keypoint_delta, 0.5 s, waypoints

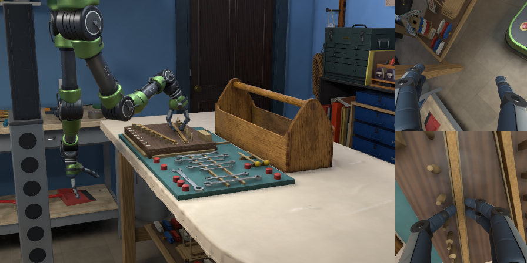R -94 496 2132, -5 100 -4, -98 -6 -21, 16, tips 0 -17 145, 12 16 147, -12 16 147. L -574 848 2321, 49 84 22, -52 49 -70, 126, tips 0 75 145, 12 -74 147, -12 -74 147. Base. Camera 1528, 0 23 97, 100 0 0

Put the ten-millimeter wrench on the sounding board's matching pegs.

R500469500t500500500i500500500m500500500 L500500500 B500500500
